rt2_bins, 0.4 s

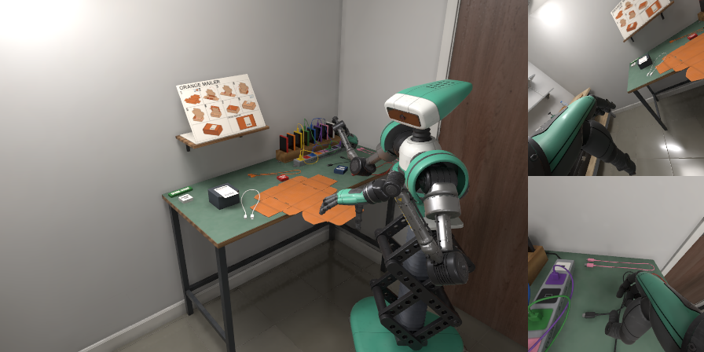R 183 -798 937, 12 -39 -91, -96 -29 0, 14, tips 17 27 107, 17 67 108, 7 43 75, -10 41 66, -21 39 60. L 370 341 1129, 24 -13 -96, -84 46 -27, 96, tips 15 12 123, 21 -106 124, 4 -106 125, -13 -107 122, -28 -104 102. Base. Camera 529 1394 1763, 7 -91 -42, -100 -6 -4

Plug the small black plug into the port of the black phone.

0 135 121 89 129 127 128 219 128 128 128 128 128 128 128 128 128 128 128 128 128 128 128 128 128 128 128 128 128 0 128 128 128 128 128 128 128 128 128 128 128 128 128 128 128 128 128 128
